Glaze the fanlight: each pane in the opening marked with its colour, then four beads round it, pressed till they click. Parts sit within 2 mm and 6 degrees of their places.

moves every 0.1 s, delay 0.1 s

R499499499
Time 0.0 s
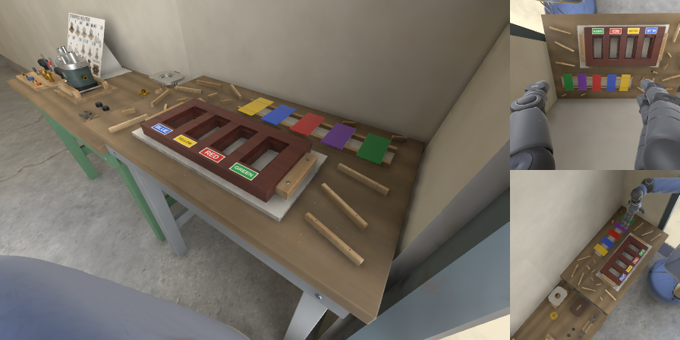C542 R523480366499600499423500564152t500408677i515590678m485590678e545419242 E540543

B500501500
B498505499
B496510497
B495515496
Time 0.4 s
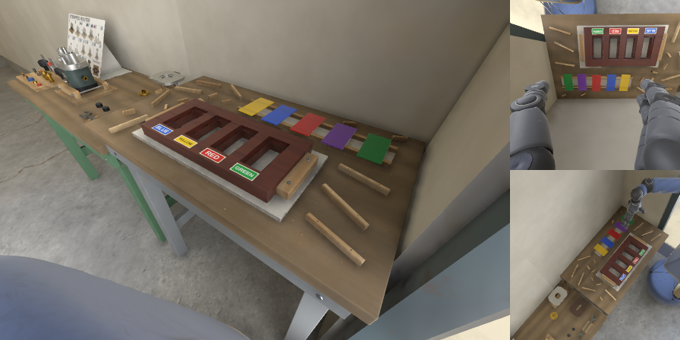C542 R523480366499600499423500564152t500408677i515590678m485590678e545419242 E540543

B493520495
B491525493
B490530492
B489534491
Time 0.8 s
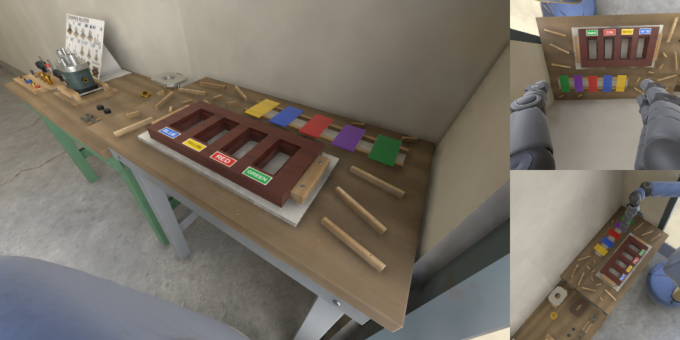C542 R522480366499600499423500564152t500408677i515590678m485590678e547419242 E540543

B487538490
B485543489
B484547488
B483551487
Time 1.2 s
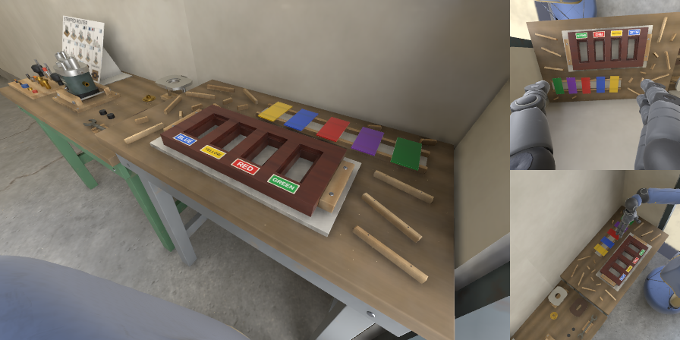C542 R523480366499600499423500564152t500408677i515590678m485590678e547419241 E540543

B482554486
B481557485
B480560484
B479563484
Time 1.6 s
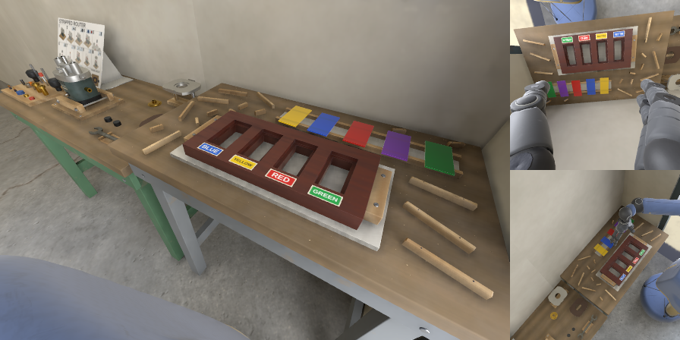C542 R523480366499600499423500564152t500408677i515590678m485590678e548419241 E540543

B478565483
B478567482
B478568482
B477569482
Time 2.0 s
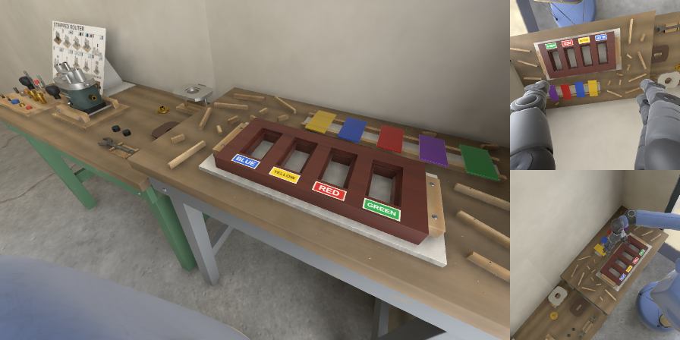C542 R523480366499600499423500564152t500408677i515590678m485590678e549419241 E540543

B476570482
B476571482
B477571482
B477571481
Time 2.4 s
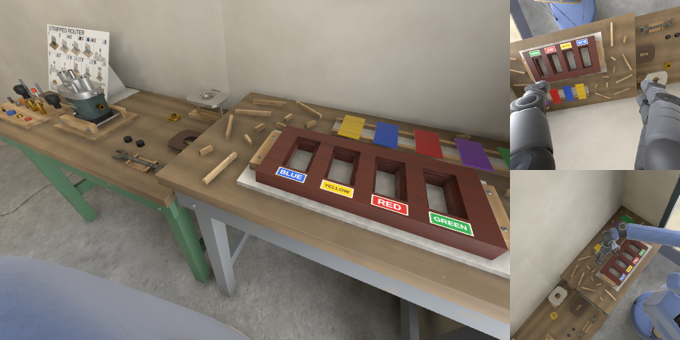C542 R523480366499600499423500564152t500408677i515590678m485590678e549419241 E540543

B477570481
B477569482
B478567483
B478565483
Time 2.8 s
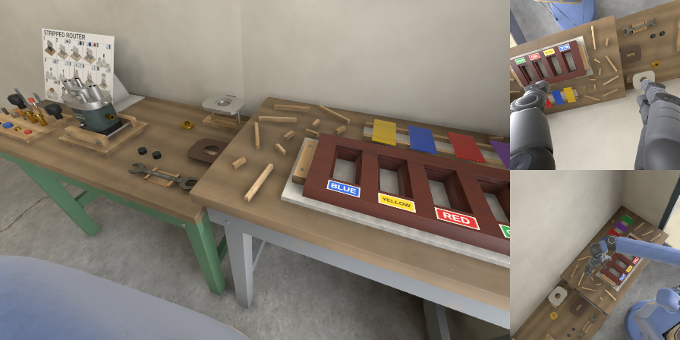C542 R523480366499600499423500564152t500408677i515590678m485590678e549419241 E540543

B479563484
R499499499 B480561484
B481558485
B481555486
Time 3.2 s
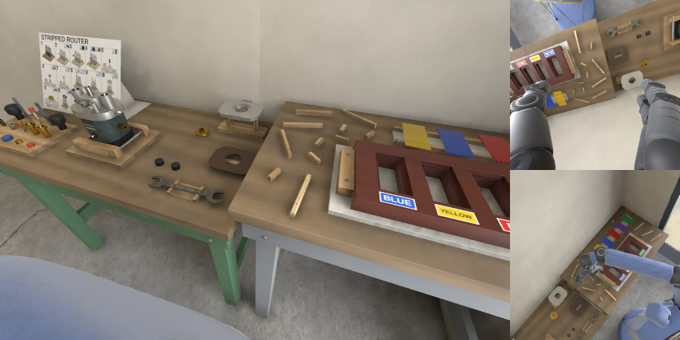C542 R523480366499600499423500564152t500408677i515590678m485590678e549419241 E540543

B482552486
B484548487
B485544488
B487540490
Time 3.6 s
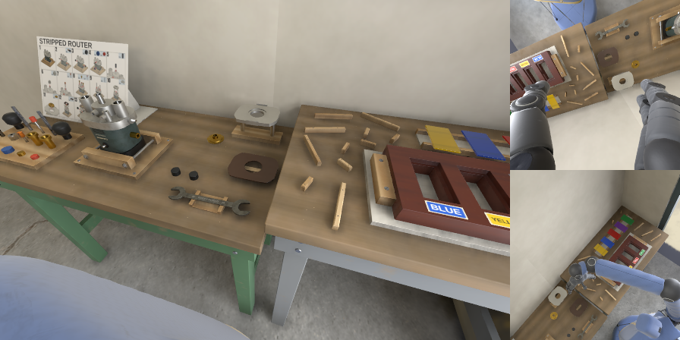C542 R523480366500600499423500564152t500408677i515590678m485590678e548419241 E540543

B488536491
B489531492
B491527493
B493522494
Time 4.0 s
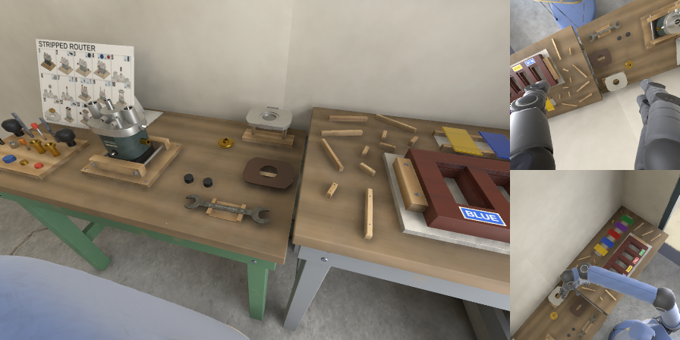C542 R523480366500600499423500564152t500408677i515590678m485590678e547419242 E540543

B494517496
B496511497
B498506498
hold
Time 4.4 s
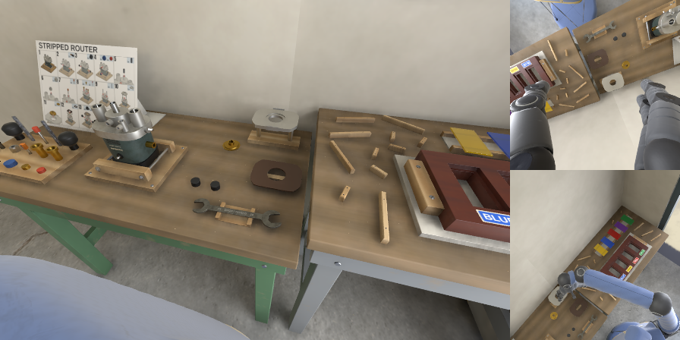C542 R523480366500600499423500564152t500408677i515590678m485590678e546419242 E540543

hold
hold
hold
hold
hold
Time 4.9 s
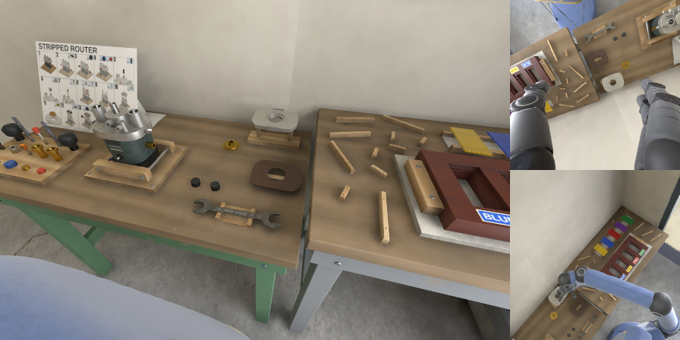C542 R523480366499600499423500564152t500408677i515590678m485590678e545419242 E540543

R499500500e498496502
Re497492502
R499498499e498491503
R498498499499500500500e500493503
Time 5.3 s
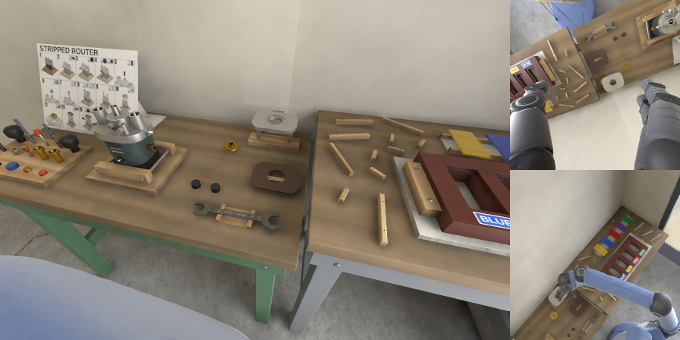C542 R523483366499600499423500564152t500408677i515590678m485590678e544419242 E540543

Re501496503
hold
hold
R499499499
hold
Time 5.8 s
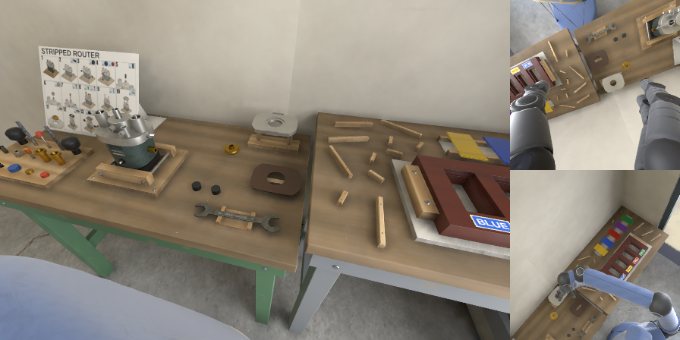C542 R523484366499600498423501564152t500408677i515590678m485590678e544419243 E540543

E497499
E481495
E453489
E419480
E388473
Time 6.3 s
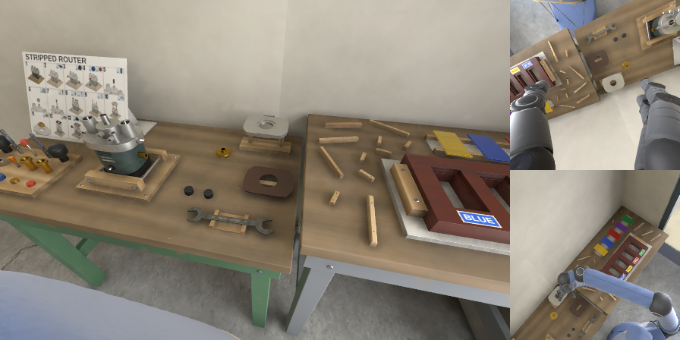C541 R513484367499600498419501558152t500408677i515590678m485590678e543419245 E536542

E367468
E358466
E364467
E382471
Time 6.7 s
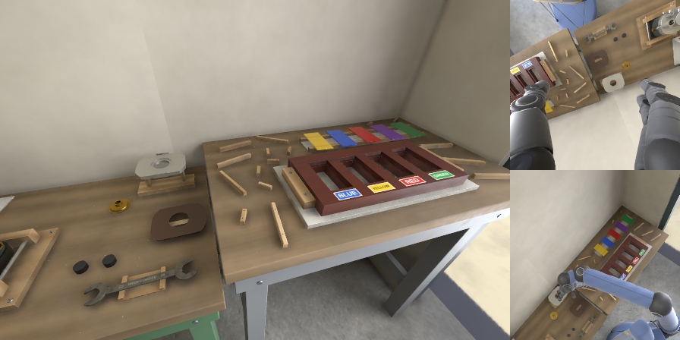C534 R444487352500600498401501510152t500408677i515590678m485590678e531422262 E506535

E412478
E448487
hold
hold
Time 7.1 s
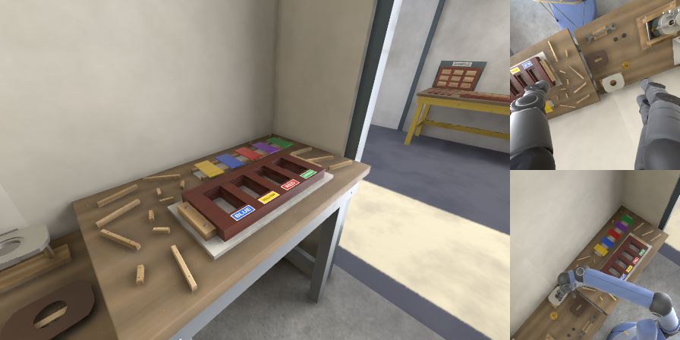C528 R398489315501600498405501467152t500408677i515590678m485590678e515424270 E482528

hold
hold
hold
hold
R503499504t500505500i500495500m500495500
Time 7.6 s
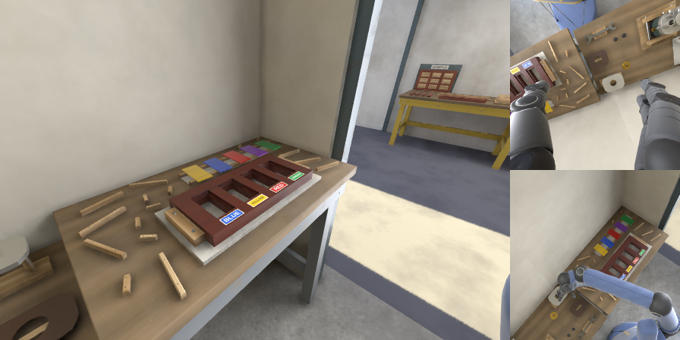C527 R395489312501600498406501465152t500408677i515590678m485590678e514424270 E480528

R507500512t500512500i500488500m500488500
R514502524
R520504534t500510499i500490499m500490499
R523506540t500501501i500499501m500499501
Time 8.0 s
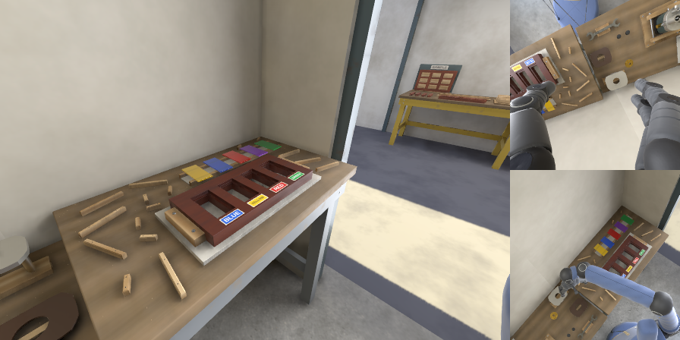C527 R400490320501600498406501465137t500420677i515579679m485579679e515424271 E480528

R522508540t500515503i500488502m500488502e507499505
R521510540500500500500t500500499i500498500m500498500e511498505
R522512539t500500499e512498504
R523515539t500502500i500498500m500498500e509498504
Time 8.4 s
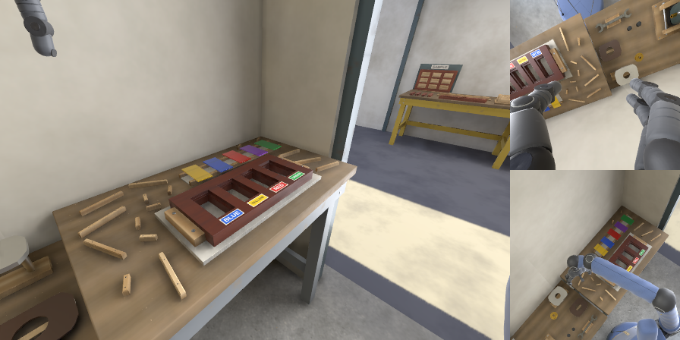C527 R409494338501600497407500464122t500427678i515571679m485571679e519423274 E480528

R524519542502500500500t500499499i500502499m500502499e507500509
R525522546e505502517
R526527547502505499500e504504524
R526530547502511499500e503506529
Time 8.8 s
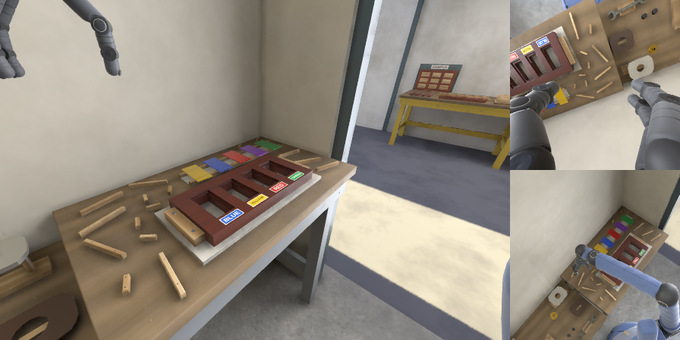C527 R421505361500600497406499467127t500425677i515574678m485574678e525424284 E480528

R525533545502517499500e504508532
R524535543502521500500e506510537
R522537542502523500500e509514546
R522539541502523499500e512519556
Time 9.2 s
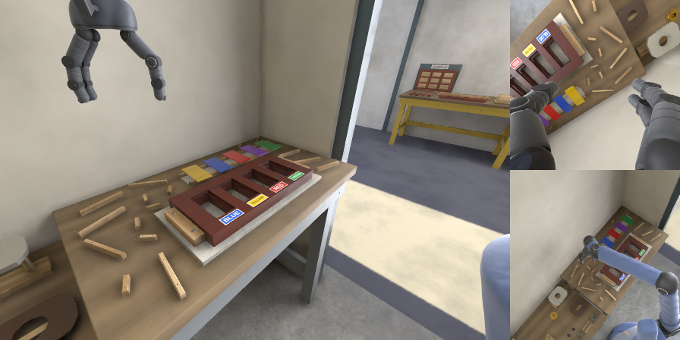C527 R431518378499600497400499491128t500424676i515574678m485574678e527426296 E480528

R521540539502522499500e514524560
R519540536502521499500e515528560
R516534529502516499500e513528553
R512527522502510499500e511526544
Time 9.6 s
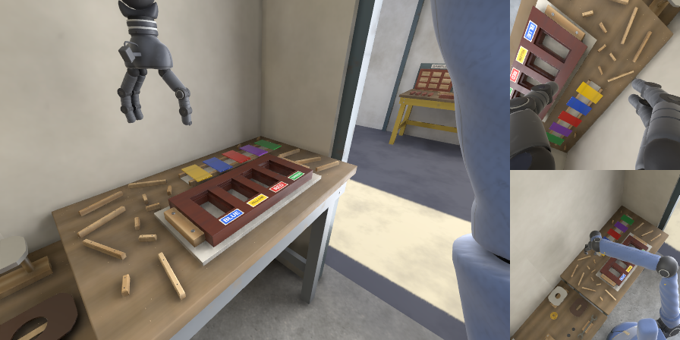C527 R440538396499600499403499525128t500424676i515574678m485574678e536439326 E480528

R507518513501505499500e507520532
R504511507e503514520
R501505503
R500501500
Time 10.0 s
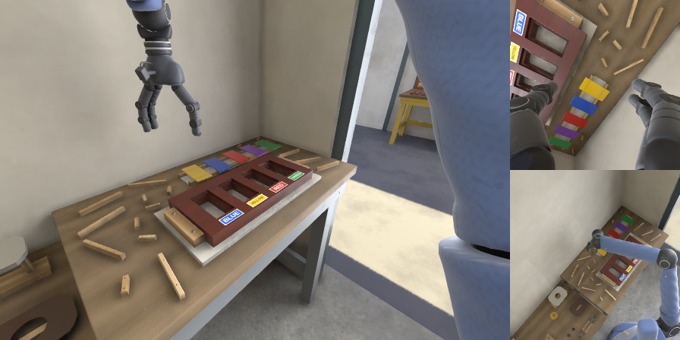C527 R443544401500600500404500529128t500424676i515574678m485574678e539444335 E480528

hold
hold
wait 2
R499498498
R498498497
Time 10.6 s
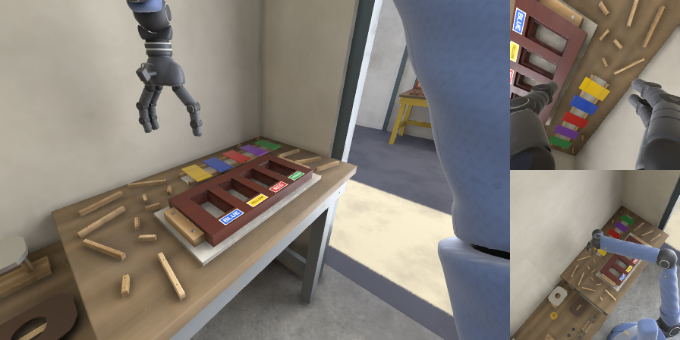C527 R443544401500600500404500529128t500424676i515574678m485574678e539445335 E480528

hold
R499498498
hold
hold
hold
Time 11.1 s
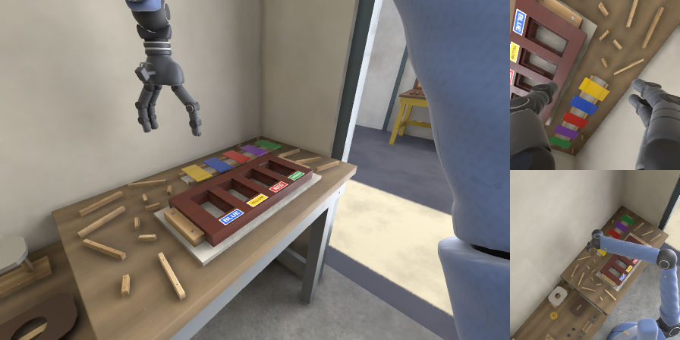C527 R443543401500600500404500529128t500424676i515574678m485574678e538444335 E480528

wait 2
Re501500505
R499500499
R500500499e501498507
Re501497507
Re502495507
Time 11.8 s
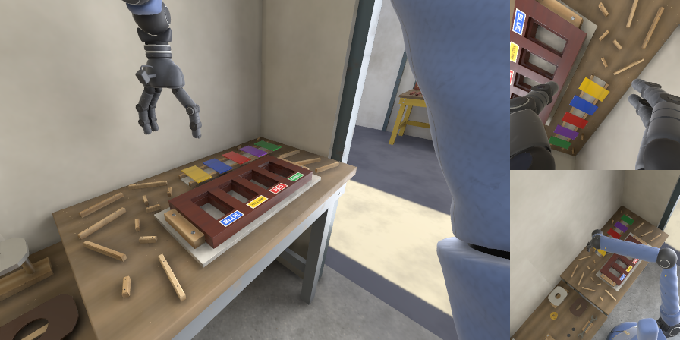C527 R443546401500600500404500529128t500424676i515574678m485574678e539445336 E480528

Re501496507
Re501495508
Re501495508
Re501494509
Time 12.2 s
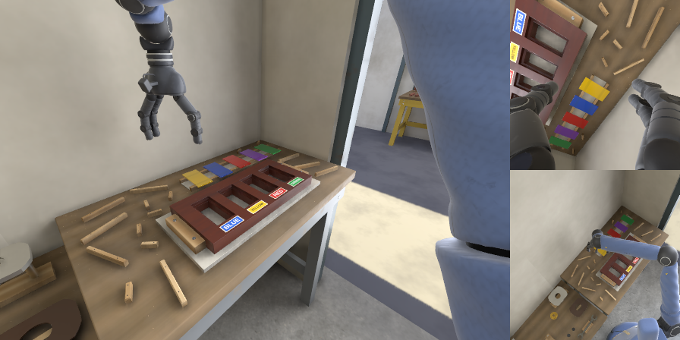C527 R443550401500600500404500529128t500424676i515574678m485574678e540447338 E480528

Re501494509
Re501493510
Re501493510
R499499498e501492511
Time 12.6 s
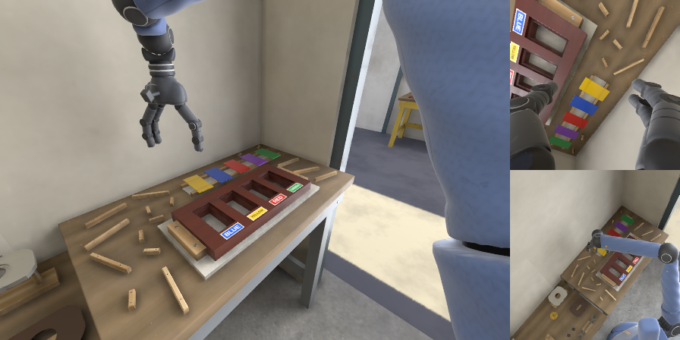C527 R443556401500600500404500529128t500424676i515574678m485574678e540449341 E480528

Re501492511
R499499499e501491511
Re501491512
Re501490512
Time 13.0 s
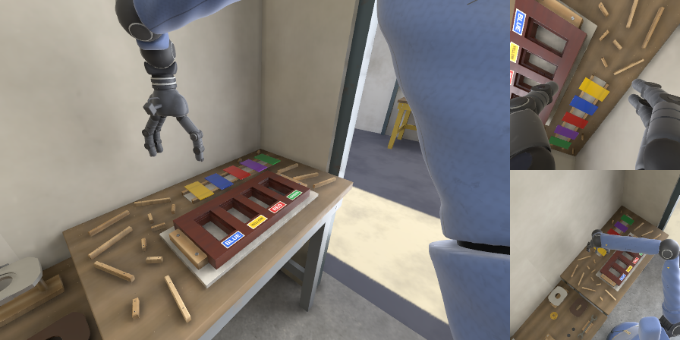C527 R443564401500600500404500529128t500424676i515574678m485574678e541452345 E480528

Re500490512
Re500490512
Re500490512
Re500490512
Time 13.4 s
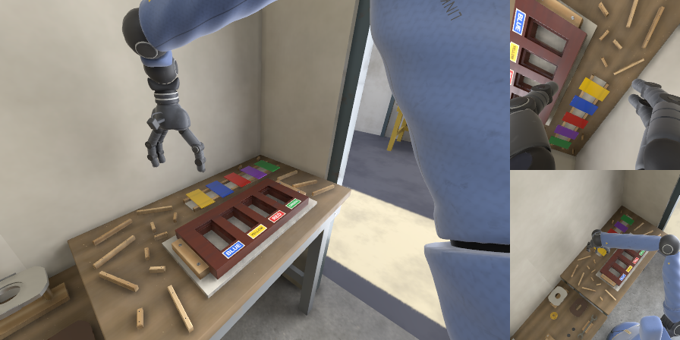C527 R443573401500600500404500529128t500424676i515574678m485574678e541456349 E480528

Re499490512
Re499490511
Re499491511
Re499492511
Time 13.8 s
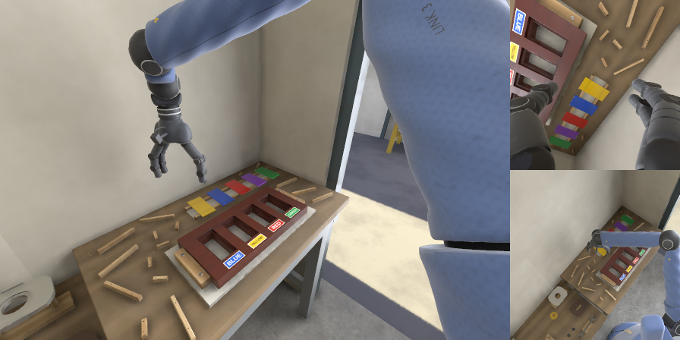C527 R443582401500600500404500529128t500424676i515574678m485574678e541460353 E480528

Re499492511
Re498491511
Re497491511
Re497491510
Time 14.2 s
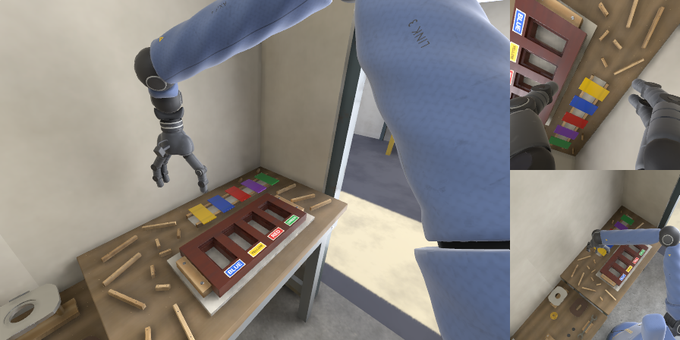C527 R443592401500600500404500529128t500424676i515574678m485574678e540465357 E480528

Re498492510
Re497492510
Re497492510
Re497492510
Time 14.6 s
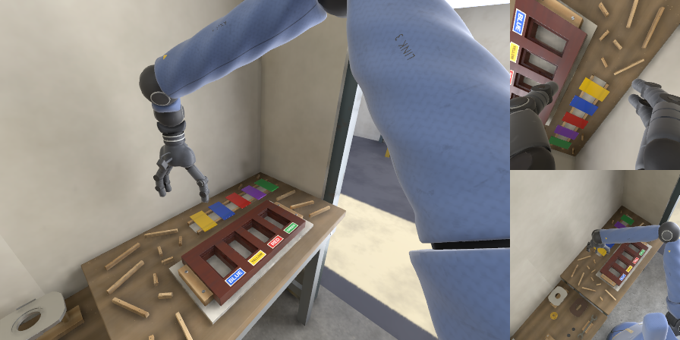C527 R443601400500600500404500529128t500424676i515574678m485574678e539469361 E480528

Re497492510
Re497492509
Re497493509
Re496493509
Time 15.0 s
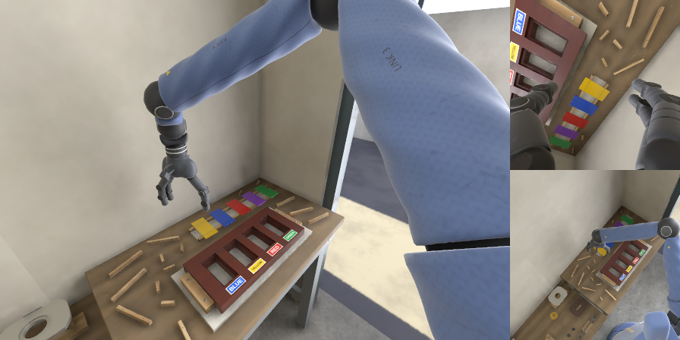C527 R443610400500600500404500529128t500424676i515574678m485574678e538474364 E480528

Re496493509
Re496493509
Re496493509
Re496493509
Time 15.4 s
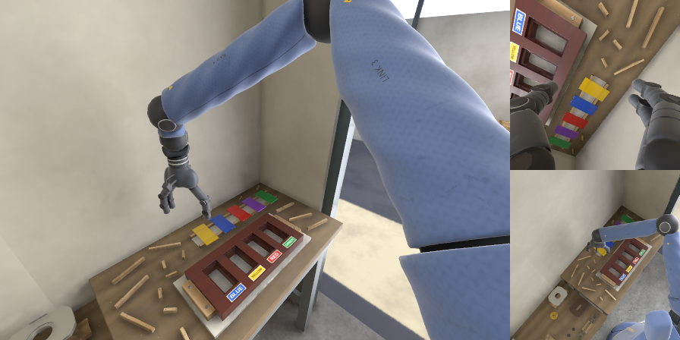C527 R443619400500600500404500529128t500424676i515574678m485574678e536479367 E480528

Re496493509
Re496494508
R499498499e497495506
Re497496506
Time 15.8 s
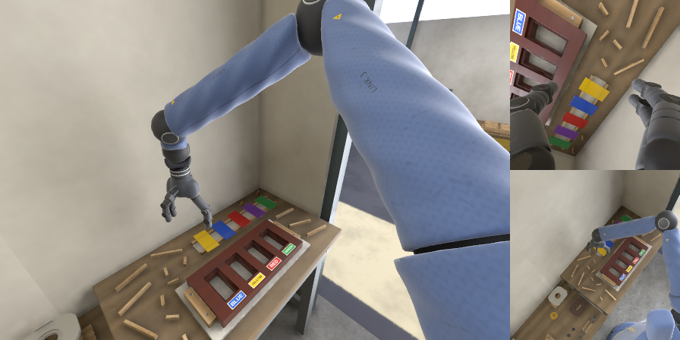C527 R443628400500600500404500529128t500424676i515574678m485574678e535484370 E480528

Re497497506
Re497496505
R500498498e498498505
Re498499505
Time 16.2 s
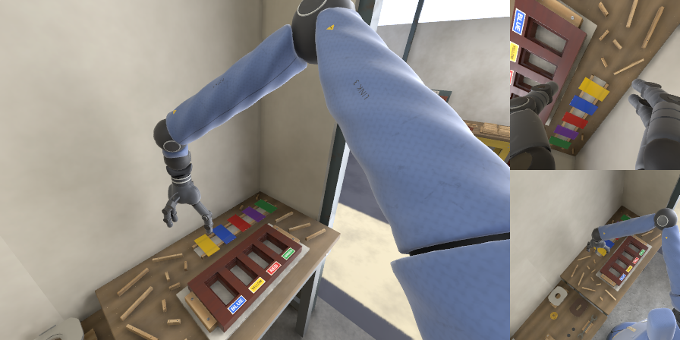C527 R443635400500600500404500529128t500424676i515574678m485574678e533487372 E480528

Re498499504
hold
Re498500503
hold
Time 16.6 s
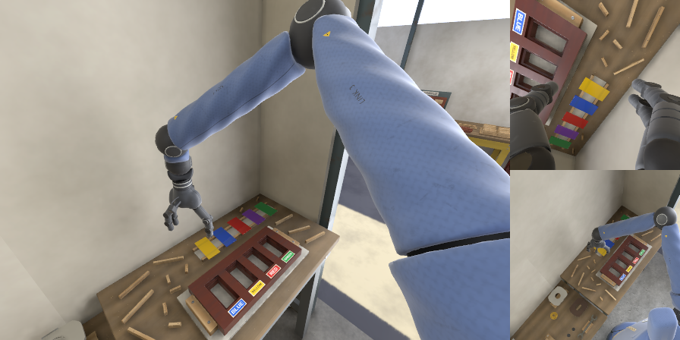C527 R443638400500600500404500529128t500424676i515574678m485574678e533490373 E480528

R499497499e498500503
Re499501503
hold
hold
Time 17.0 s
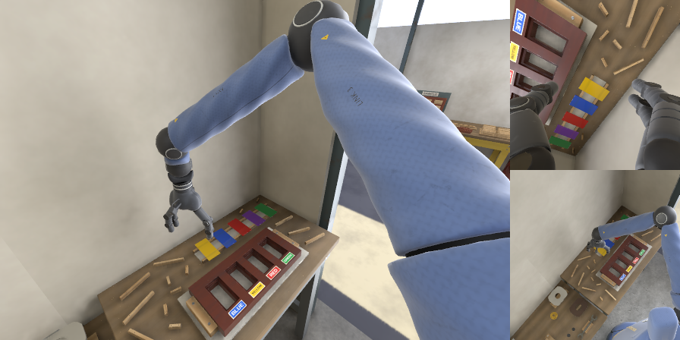C527 R443640400500600500404500529128t500424676i515574678m485574678e532491374 E480528

hold
hold
E502507
E509529
E517559
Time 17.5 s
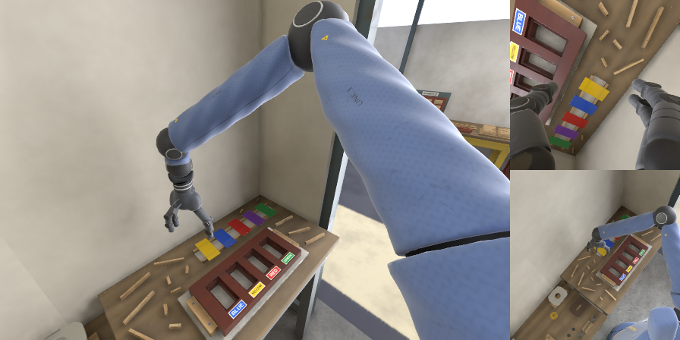C528 R443640400500600500404500529128t500424676i515574678m485574678e533491374 E480528

E523583
E524587
E519569
hold
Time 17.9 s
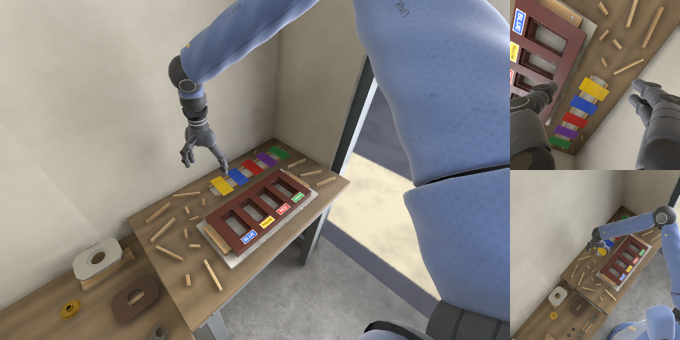C547 R460633409500600500408500538128t500424676i515574678m485574678e546484374 E485547

hold
hold
hold
hold
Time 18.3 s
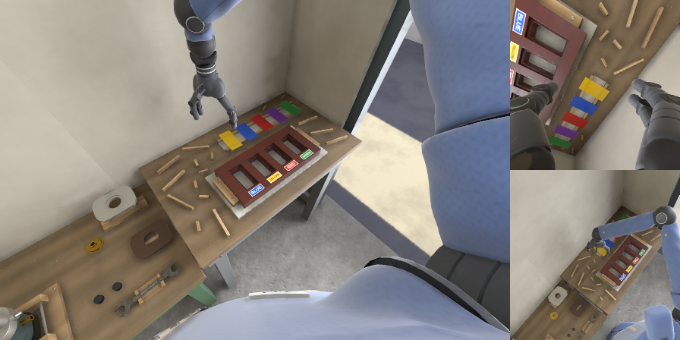C552 R465632412500600500409500541128t500424676i515574678m485574678e550483374 E487553

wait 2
R502503503500501500500e506513507
R507508510500502500500e515526513
R515517521500507500500e526542520
R523524531501512500500e531554523
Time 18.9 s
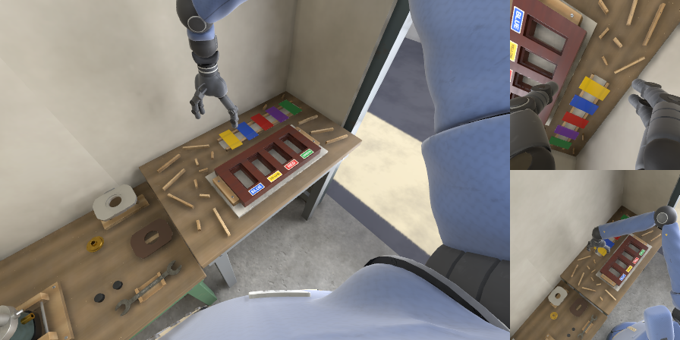C552 R467634415500600500410500543128t500424676i515574678m485574678e557492379 E487553

R529531538501517500500e526552520
R531534541500520500500e517543514
R530534541500521500500e511538511
R529532539501520499500
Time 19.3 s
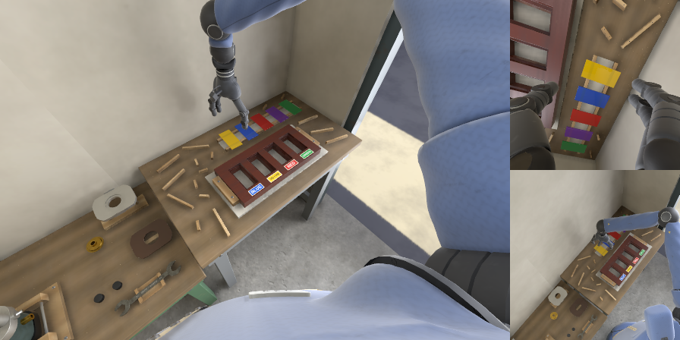C553 R478647430499600499422500562128t500424676i515574678m485574678e564507384 E487553

R525528532502515499500e510540509
R519524524502510500500e510536507
R512518515501505500500e503526505
R505510507e498515503
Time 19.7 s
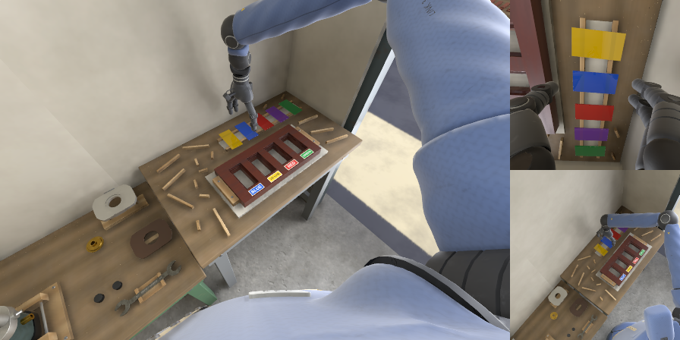C553 R489660444500600500438500579128t500424676i515574678m485574678e569522388 E487553

R500504501e496509502
R499501499e497505501
hold
hold
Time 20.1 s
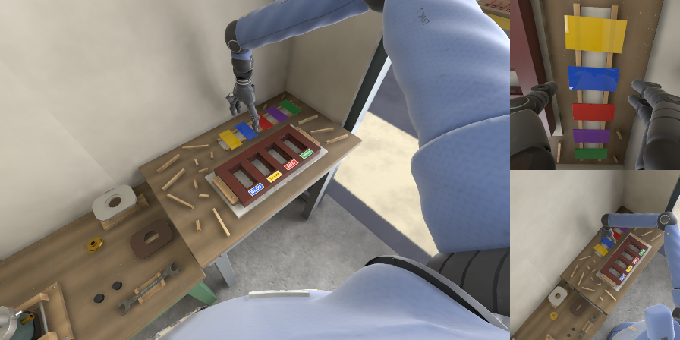C553 R490663446500600500439500579128t500424676i515574678m485574678e569526388 E487553

R500505498
R500513498
R500520498e500522503
R499522498e501531504
